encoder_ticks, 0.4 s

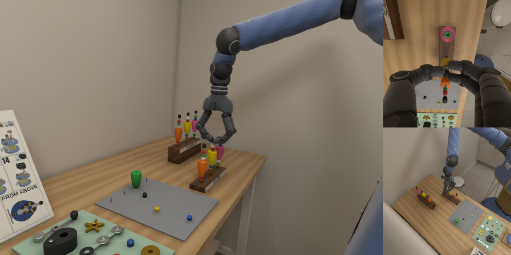R joints 127 25 -126 110 -62 25 -38, 723 -112 145, -1 0 -100, -88 -48 1, 5, tips 0 -17 158, 15 10 159, -15 12 160. Torso joints 628. Base. Camera 43 453 393, 81 -55 -22, -54 -84 7
3495,2338,613,3299,1342,2334,1611,5,0,-17,158,15,10,159,-15,12,160,628,0,0,2048

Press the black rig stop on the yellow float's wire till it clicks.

3497,2338,615,3299,1340,2336,1611,4,0,-18,159,15,10,159,-15,11,161,628,0,0,2048
